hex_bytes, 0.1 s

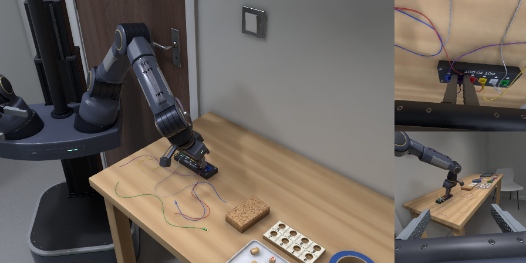R -559 651 1034, 97 7 -22, -22 1 -98, 110. L -15 805 1029, 33 88 33, -70 0 71, 10. Camera 840, -2 56 83, 100 3 0

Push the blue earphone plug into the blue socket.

8017FC8018008008000007F77F87CA800800800E90
